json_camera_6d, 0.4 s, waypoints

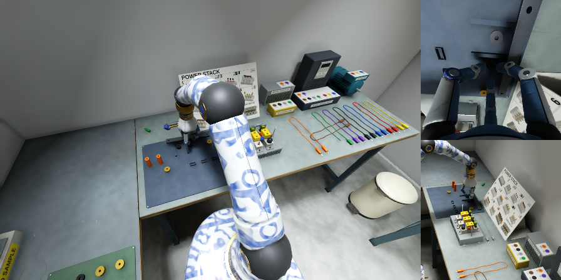R -102 -3 847, -1 65 76, 14 -75 65, 24, tips 0 -20 146, 18 10 146, -18 10 147. Base. Camera 690, 0 -65 -76
{"arm": {"position": [-0.102, -0.003, 0.847], "rotation": [-0.990, -0.114, 0.083, 0.140, -0.748, 0.649], "gripper": 0.024, "thumb": [0.000, -0.020, 0.146], "index": [0.018, 0.010, 0.146], "middle": [-0.018, 0.010, 0.147]}, "base": [0.000, 0.000, 0.000]}

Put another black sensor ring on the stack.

{"arm": {"position": [-0.102, 0.015, 0.870], "rotation": [-0.989, -0.120, 0.089, 0.149, -0.747, 0.648], "gripper": 0.027, "thumb": [0.000, -0.022, 0.146], "index": [0.019, 0.011, 0.146], "middle": [-0.019, 0.011, 0.147]}, "base": [0.000, 0.000, 0.000]}
